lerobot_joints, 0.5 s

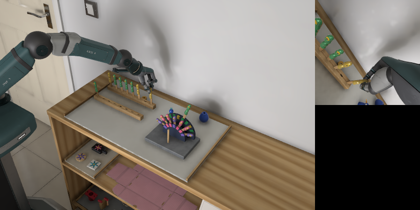R joints -66 50 71 18 -30, 366 666 117, 32 0 -95, 2 100 0, 1, tips 15 34 125, 16 56 126, 6 44 73. Torso joints 596. Base. Camera 1167 -407 1075, -46 64 -62, 82 58 0
{"j1.pos": -65.6, "j2.pos": 49.8, "j3.pos": 71.3, "j4.pos": 17.7, "j5.pos": -29.6, "grip.pos": 1, "thumb_x.pos": 15.0, "thumb_y.pos": 34.3, "thumb_z.pos": 124.8, "index_x.pos": 15.9, "index_y.pos": 56.5, "index_z.pos": 126.3, "middle_x.pos": 6.5, "middle_y.pos": 43.7, "middle_z.pos": 73.3, "t1.pos": 596.0, "forward.pos": 0.0, "left.pos": 0.0, "turn_left.pos": 0.0}

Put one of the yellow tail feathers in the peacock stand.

{"j1.pos": -65.6, "j2.pos": 48.9, "j3.pos": 71.0, "j4.pos": 19.0, "j5.pos": -29.6, "grip.pos": 0, "thumb_x.pos": 15.1, "thumb_y.pos": 36.9, "thumb_z.pos": 124.8, "index_x.pos": 16.0, "index_y.pos": 54.4, "index_z.pos": 125.6, "middle_x.pos": 6.4, "middle_y.pos": 44.0, "middle_z.pos": 73.1, "t1.pos": 596.0, "forward.pos": 0.0, "left.pos": 0.0, "turn_left.pos": 0.0}
